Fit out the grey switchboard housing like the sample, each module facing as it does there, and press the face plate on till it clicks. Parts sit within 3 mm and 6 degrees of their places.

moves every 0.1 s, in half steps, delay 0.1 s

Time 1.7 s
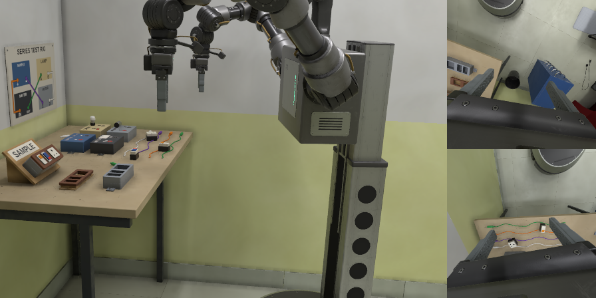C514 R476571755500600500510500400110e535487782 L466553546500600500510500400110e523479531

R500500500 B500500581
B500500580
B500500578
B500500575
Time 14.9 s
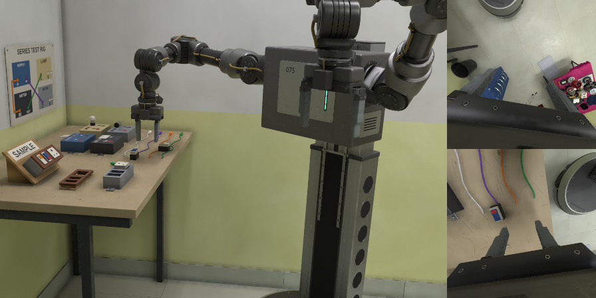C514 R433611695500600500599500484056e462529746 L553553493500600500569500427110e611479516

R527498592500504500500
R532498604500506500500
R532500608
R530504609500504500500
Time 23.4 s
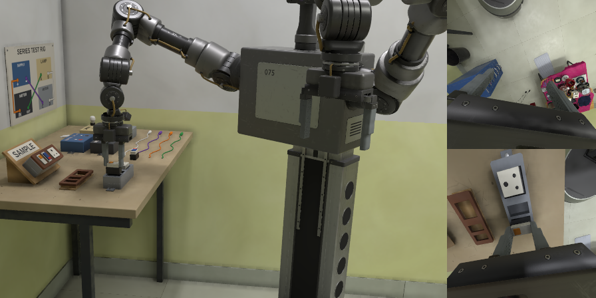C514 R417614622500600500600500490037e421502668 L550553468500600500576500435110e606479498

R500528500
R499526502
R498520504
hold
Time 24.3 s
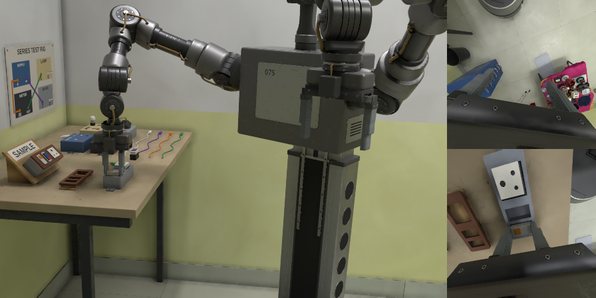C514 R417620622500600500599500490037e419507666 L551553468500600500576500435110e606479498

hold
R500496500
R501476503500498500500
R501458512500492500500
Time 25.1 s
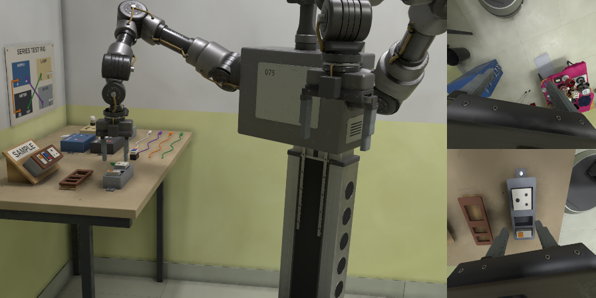C514 R416611633499600500599501511056e423503677 L550553468500600500576500435110e606479498

R505498612500438500500
R505500612503436499500e550522609
R506502610503436499500e555492582
R506502610502438501500e561464560
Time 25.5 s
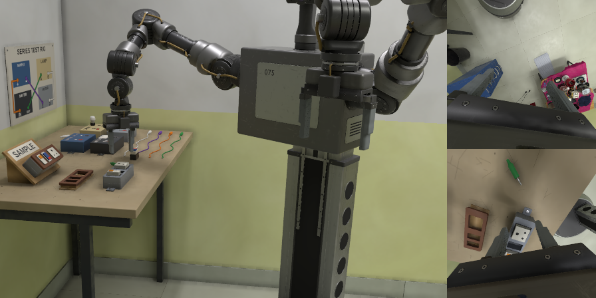C514 R417611655500600499585500552056e432508702 L550553468500600500576500435110e606479498

R505500612502440501500
R504500611502440501500
R503498613502438501500
R504500611500440500500
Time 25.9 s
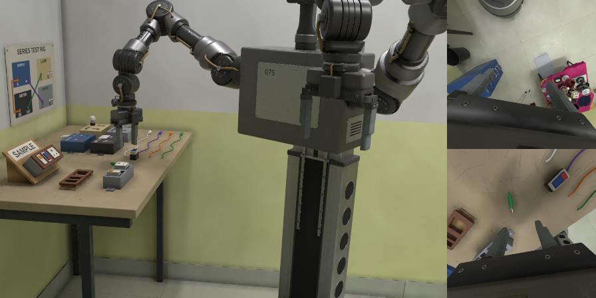C514 R418611677500600500556500583056e444500712 L551553468500600500576500435110e606479498

R504502611500440500500
R506508603500442500500
R504520582502456501500
R502530556502472501500
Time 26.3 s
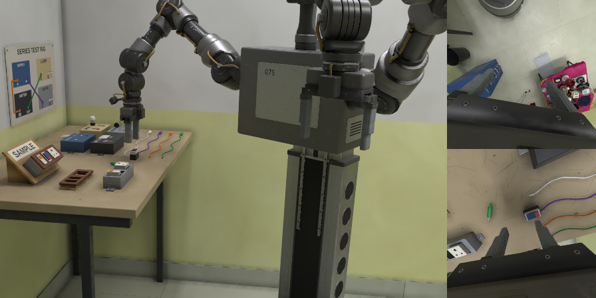C514 R419612698500600499519501598056e453494718 L550553468500600500576500435110e606479498

R500524530503486499500
hold
hold
hold
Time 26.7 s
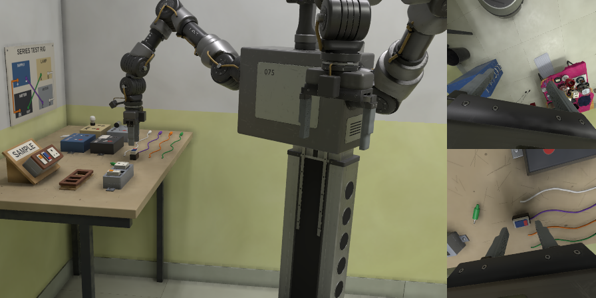C514 R419616703500600500510500599056e453496719 L550553468500600500576500435110e606479498

hold
hold
R500520500
R503538499
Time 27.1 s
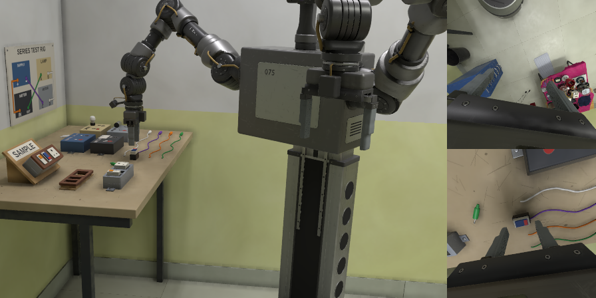C514 R419616703500600501511499599056e453496719 L550553468500600500576500435110e606479498

R503546499
R500538500497500501460
R500522500499500502460
R500508500500500500460
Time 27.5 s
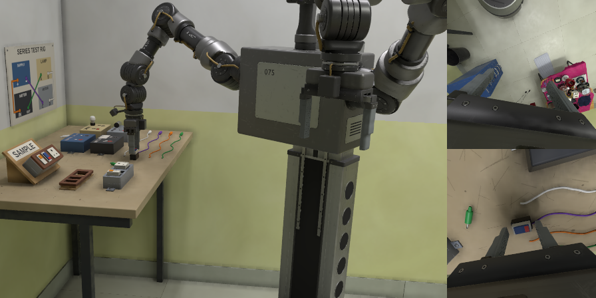C514 R419624703500600500511500599056e450502720 L550553468500600500576500435110e606479498

R500500500500500500460
R500500500500500500462
hold
R500496500
R500476500
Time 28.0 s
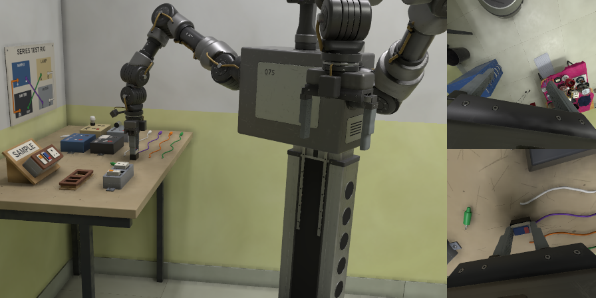C514 R419625703500600500511500599037e449503720 L550553468500600500576500435110e606479498

R501450498500504500500
R500424487500518500500
R501412469500536500500
R501426439500552500500
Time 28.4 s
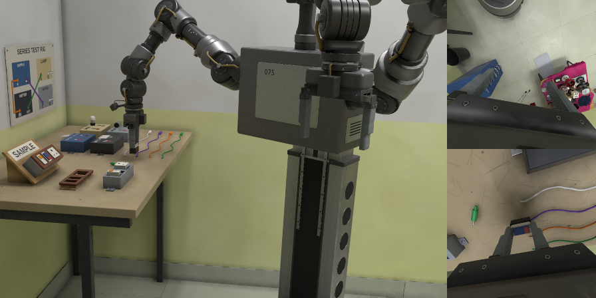C514 R419616702500600500515500599037e453496719 L550553468500600500576500435110e606479498

R499450413500560500500
R496476398499562497500
R496492391499562497500
R496500389498564499500
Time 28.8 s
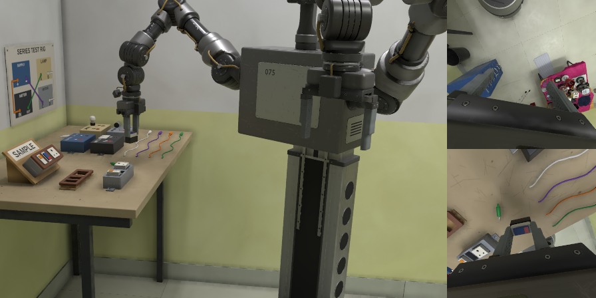C514 R419605687499600500552500586037e453491715 L551553468500600500576500435110e606479498

R497502387500566500500
R499500388500566500500
R497500387500564500500e436528445
R496500386499564502500e439518428
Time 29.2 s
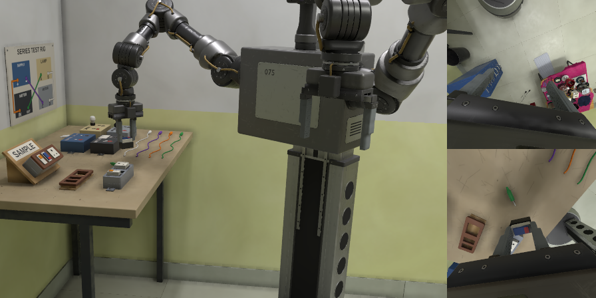C514 R418605665500600500583500555037e441498708 L550553468500600500576500435110e606479498

R496500386499566502500e442506414
R496502389497564501500e450494403
R496508393497560501500
R498524415498546499500
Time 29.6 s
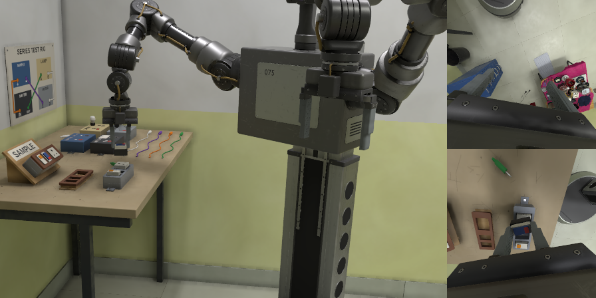C514 R418605643499600501599500514037e430499691 L550553468500600500576500435110e606479498

R499534443498530499500
R497524471497514501500
R499508490
hold
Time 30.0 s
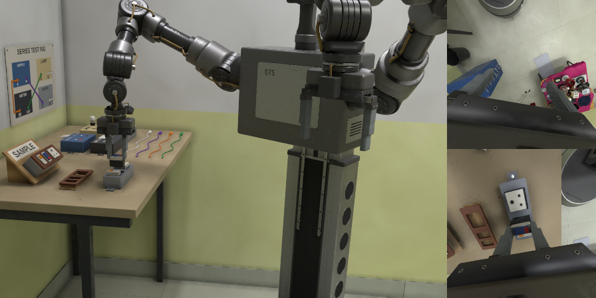C514 R417611630500600501600500490037e424500676 L550553468500600500576500435110e606479498

hold
hold
R498512499
R501522498
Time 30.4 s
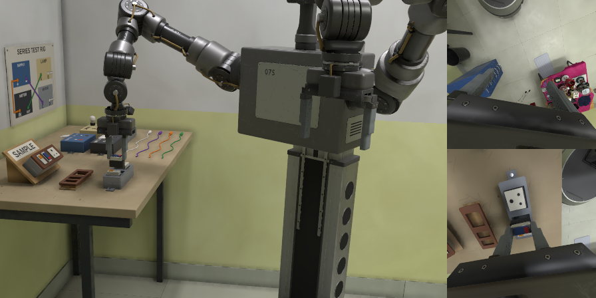C514 R418610630500600500599500490037e424500676 L550553468500600500576500435110e606479498

R502526501
R502524501
R500526500
R500528500
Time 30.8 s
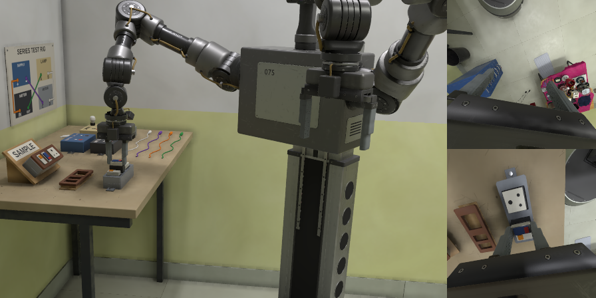C514 R418615630500600500599500490037e422503674 L550553468500600500576500435110e606479498

R499526502
R497518501
R497510501500502500500
R499504502
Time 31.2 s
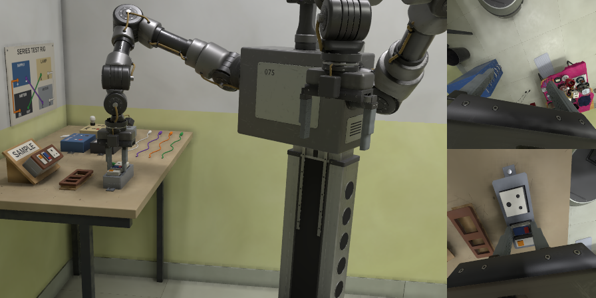C514 R418620630500600500599500490037e421506673 L550553468500600500576500435110e606479498

hold
R499502502500500500500
hold
R499502502500500500519
hold
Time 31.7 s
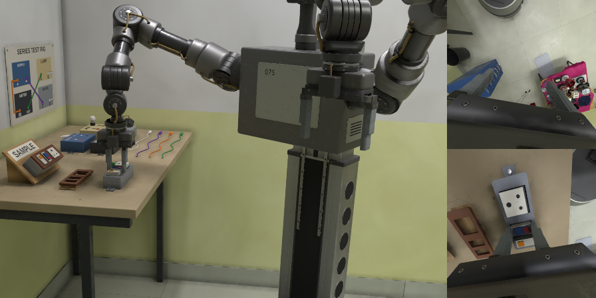C514 R417620630500600500599500489037e420506673 L551553468500600500576500435110e606479498

hold
hold
hold
hold
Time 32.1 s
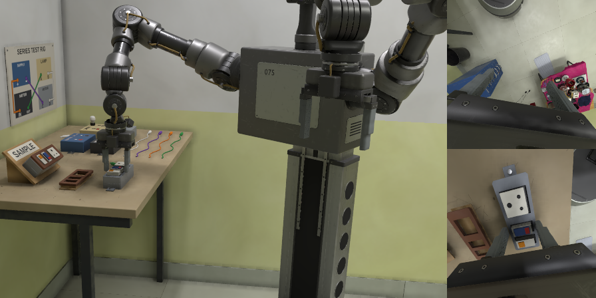C514 R417621630500600500599500489056e420506673 L550553468500600500576500435110e606479498

R500488500500500500520
R497468501
R478454499
R448454499
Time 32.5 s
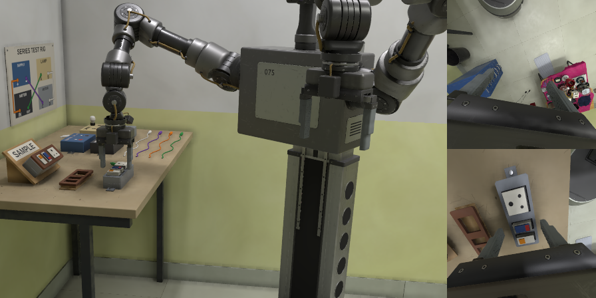C514 R417617630500600500599500489076e421505674 L550553468500600500576500435110e606479498

R420466500
R404482500
R397498501
R399510502
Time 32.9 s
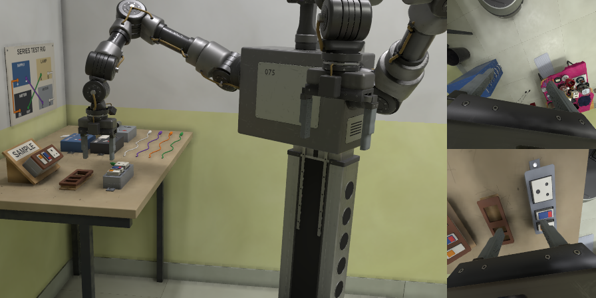C514 R401611630500600500599500489076e423502674 L550553468500600500576500435110e606479498

R416522500
R443534501
R468534501
hold
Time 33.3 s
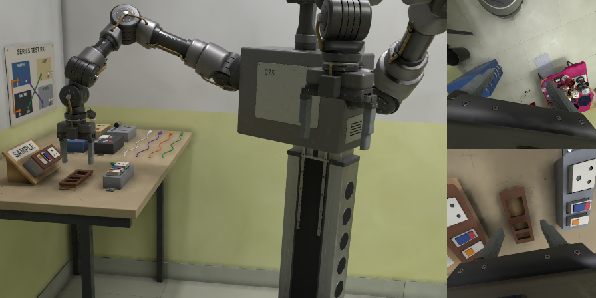C514 R386616630501600500599499489076e419506667 L550553468500600500576500435110e606479498

hold
R503500499
hold
R500504500
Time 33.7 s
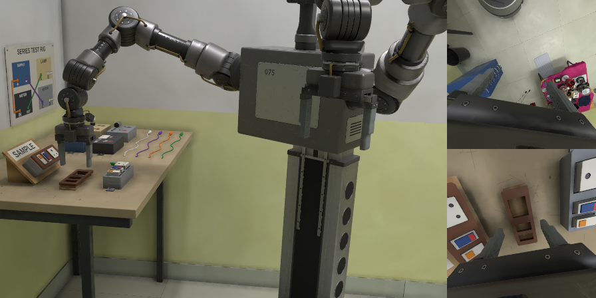C514 R385617630500600500599500489076e419508666 L550553468500600500576500435110e606479498

R500522500
R502542501
R504550502
R502544501
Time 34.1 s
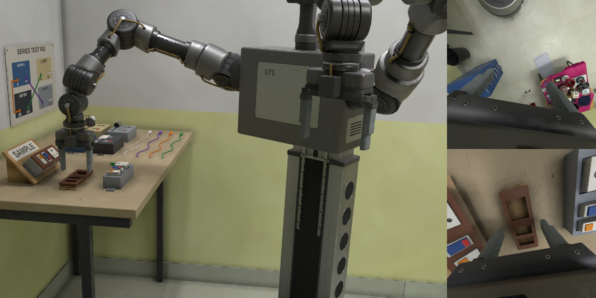C514 R385623630500600500599500489076e418510665 L550553468500600500576500435110e606479498

R500528500
hold
hold
R502498501500500500460
R500500500500500500460
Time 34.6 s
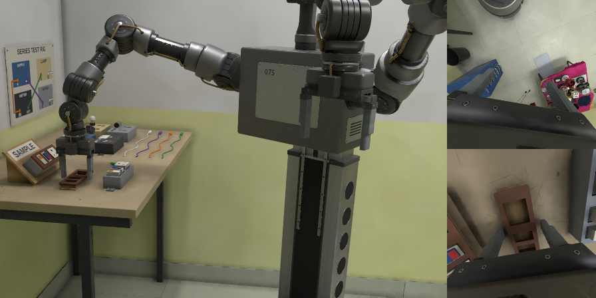C514 R385628630500600500599500489076e416514664 L550553468500600500576500435110e606479498

R500500500500500500460
hold
R500498500500500500460
R500498500500500500490
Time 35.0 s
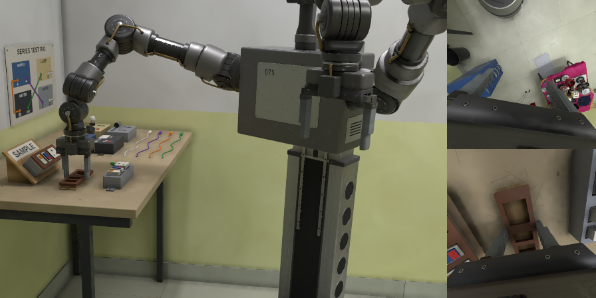C514 R385628630500600500599500489057e416514664 L550553468500600500576500435110e606479498

R500496500500500500490
R500476500500500500490
R504450500
R524426502
R549420506
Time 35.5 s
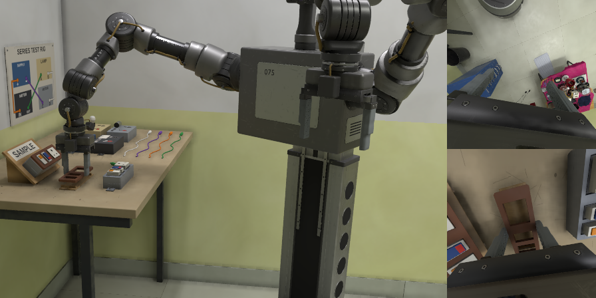C514 R385623630500600500599500489057e417511666 L550553468500600500576500435110e606479498

R578438511
R600466513
R610490516
R608506515
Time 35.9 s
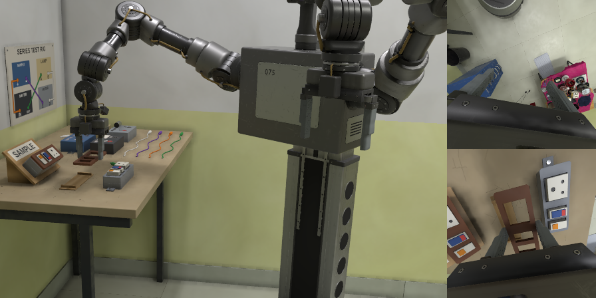C514 R399611632499600499599501489057e422503676 L551553468500600500576500435110e606479498

R587520511
R564528507
R535520503
hold
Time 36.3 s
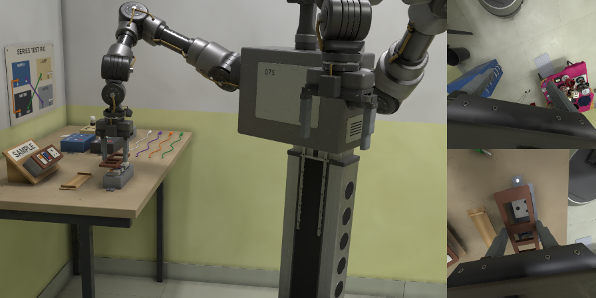C514 R417614634500600500599500489057e423504681 L551553468500600500576500435110e606479498

R502502501
hold
hold
R501508498
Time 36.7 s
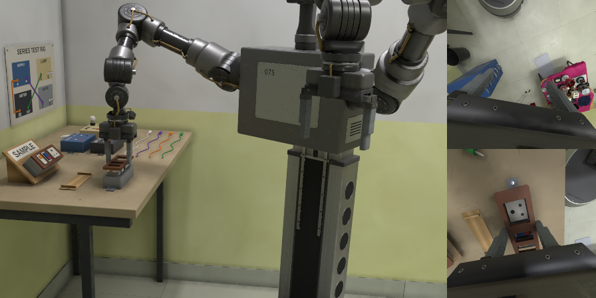C514 R418615634500600500599500489057e423505681 L550553468500600500576500435110e606479498

R501516498
R500516500
R497508501
R496502503
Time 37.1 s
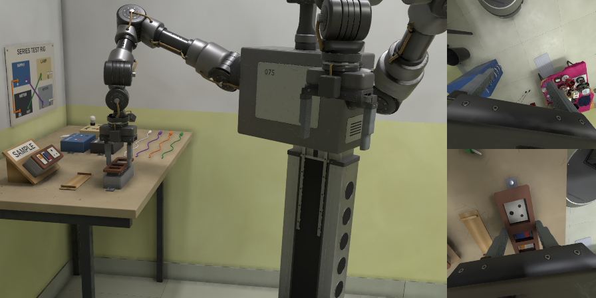C514 R418618634500600500599500489057e422506680 L550553468500600500576500435110e606479498

R498502504
hold
R501504498
hold
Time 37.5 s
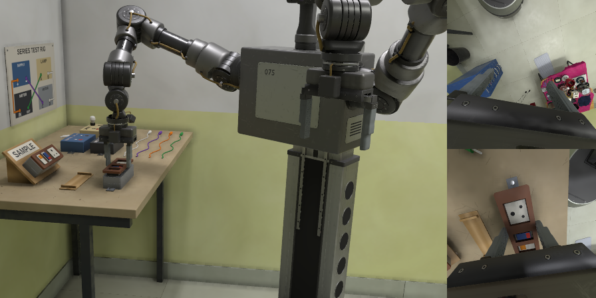C514 R418618635500600500599500489057e422506680 L550553468500600500576500435110e606479498

hold
hold
R503506499
R503512499
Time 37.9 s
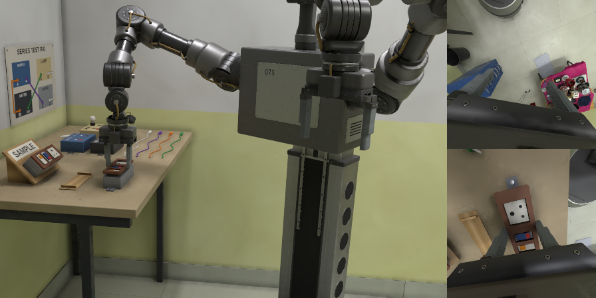C514 R418619634500600500599500489057e422507679 L550553468500600500576500435110e606479498

R503516499
R501516498
R502518501
R502522501
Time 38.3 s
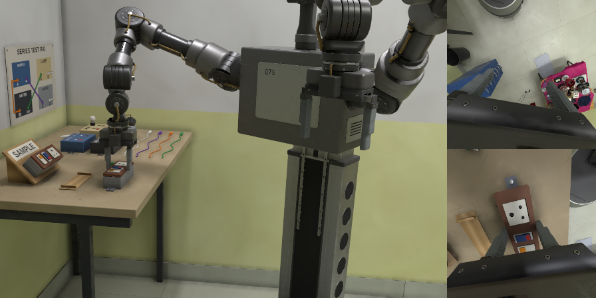C514 R418620634500600500599500489057e421508679 L551553468500600500576500435110e606479498

R502522501
hold
R502514501
R502506501
R502500501
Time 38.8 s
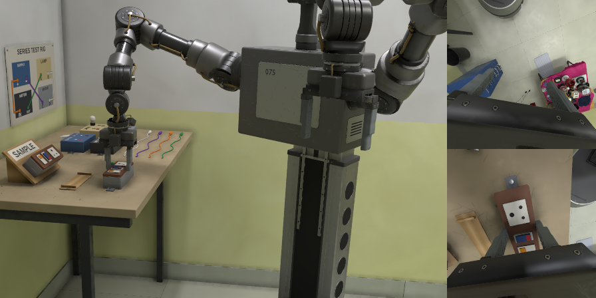C514 R418621634499600500599501489057e421508678 L551553468500600500576500435110e606479498

R502494501
hold
hold
R503494499500500500523
hold
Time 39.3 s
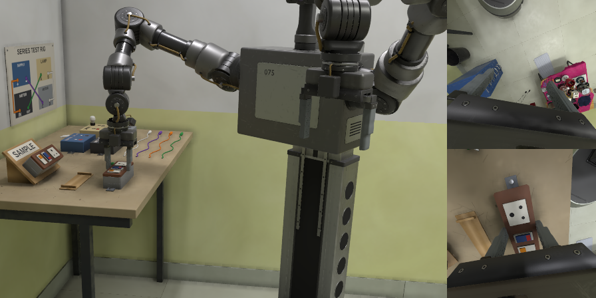C514 R418621634499600500599501489057e421508679 L550553468500600500576500435110e606479498

hold
hold
hold
hold
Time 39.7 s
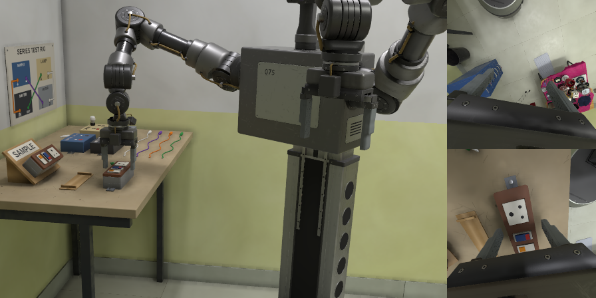C514 R419620634499600500599501489080e421507679 L551553468500600500576500435110e606479498

R499496502
R500472500
R500444500
R502412501
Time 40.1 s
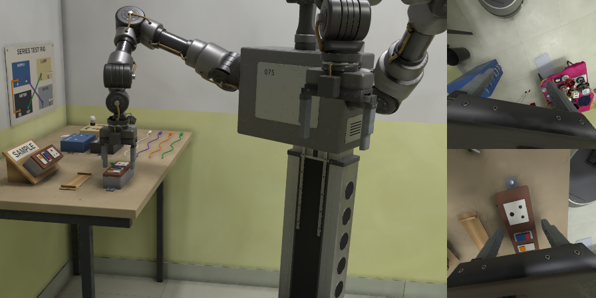C514 R418618634500600500599500489080e422506680 L550553468500600500576500435110e606479498

R502396501
R502396501
R500410500
R500448500501500498500
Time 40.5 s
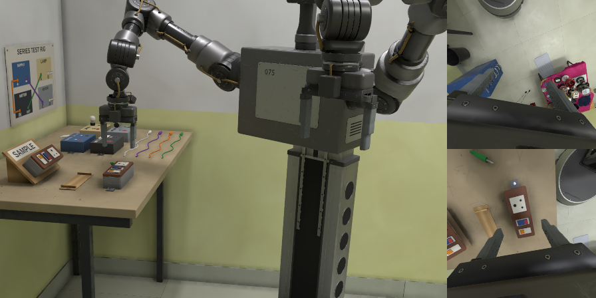C514 R418599634499600499599501489080e429495685 L550553468500600500576500435110e606479498

R500480500
hold
hold
hold
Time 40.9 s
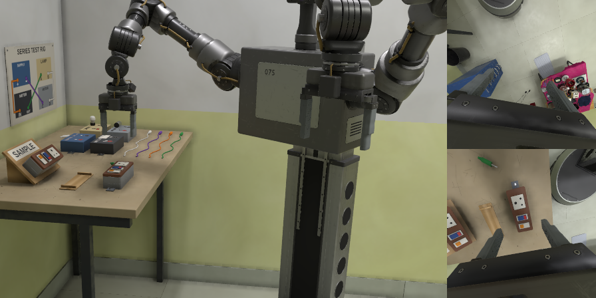C514 R419592634500600500599500489080e432491687 L550553468500600500576500435110e606479498

hold
hold
hold
hold
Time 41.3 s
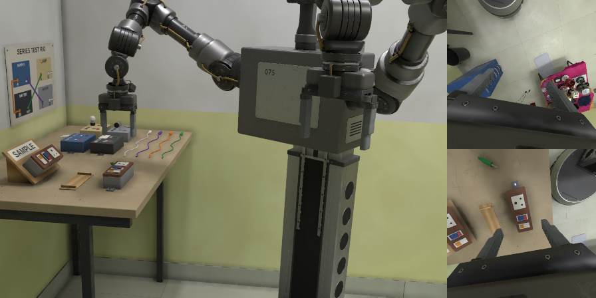C514 R419592634500600500599500489080e432491686 L550553468500600500576500435110e606479498

hold
hold
hold
hold
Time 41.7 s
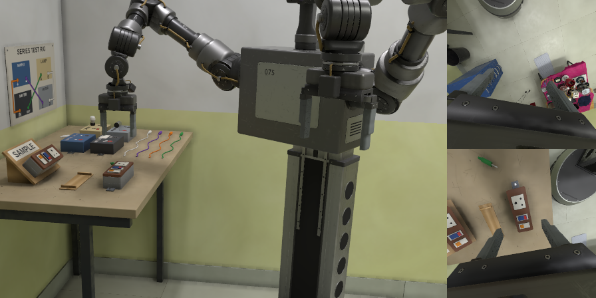C514 R418592634500600500599500489080e432491686 L550553468500600500576500435110e606479498

hold
hold
hold
hold
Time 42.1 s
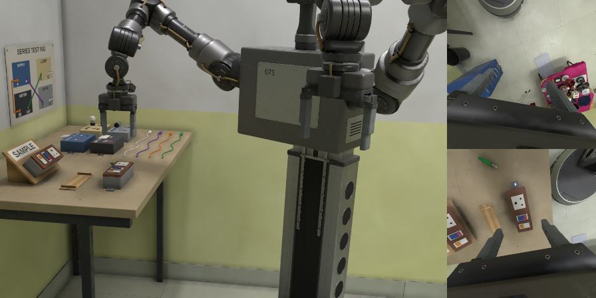C514 R418592634500600500599500489080e432491686 L550553468500600500576500435110e606479498

done
